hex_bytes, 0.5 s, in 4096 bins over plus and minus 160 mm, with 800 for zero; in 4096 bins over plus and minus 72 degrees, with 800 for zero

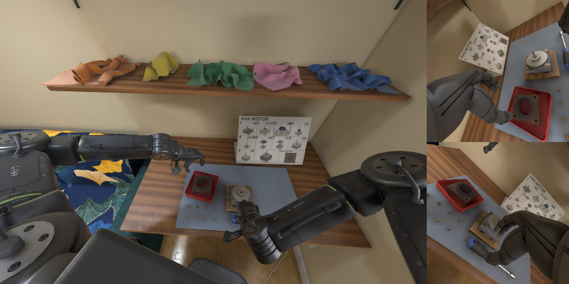R 105 570 170, -1 100 1, 7 -1 100, 45, tips 13 10 104, 20 68 105, 5 68 105, -8 34 55, -18 33 50. L -78 509 349, 0 100 -1, -81 0 -58, 49, tips 13 -8 104, 20 -70 106, 5 -70 105, -8 -34 55, -18 -33 50. Base. Camera 753, 0 71 70, 100 0 0

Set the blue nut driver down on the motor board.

7FA7E47C98008008006F68008008008008008008008008008008008008008008008067FD7FE800800800629800800800800800800800800800800800800800800800800800800
